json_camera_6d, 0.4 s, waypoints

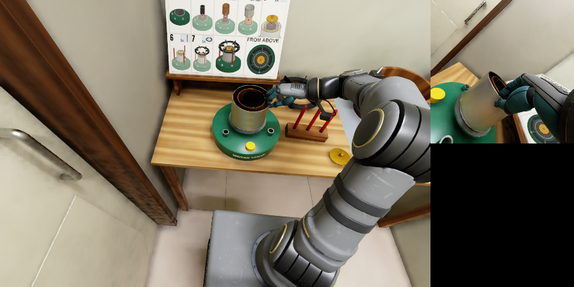R 177 -124 635, -42 35 84, -85 -47 -23, 0, tips 13 37 103, 17 45 105, 4 44 105. Base. Head 6 56. Camera 1365, 0 -55 -83
{"arm": {"position": [0.177, -0.124, 0.635], "rotation": [-0.308, 0.811, -0.497, -0.853, -0.467, -0.233], "gripper": 0.000, "thumb": [0.013, 0.037, 0.103], "index": [0.017, 0.045, 0.105], "middle": [0.004, 0.044, 0.105]}, "base": [0.000, 0.000, 0.000], "head": [0.103, 0.983]}

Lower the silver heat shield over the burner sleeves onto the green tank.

{"arm": {"position": [0.178, -0.119, 0.640], "rotation": [-0.309, 0.811, -0.497, -0.852, -0.468, -0.234], "gripper": 0.000, "thumb": [0.015, 0.066, 0.086], "index": [0.015, 0.022, 0.091], "middle": [0.004, 0.029, 0.095]}, "base": [0.000, 0.000, -0.001], "head": [0.104, 0.983]}
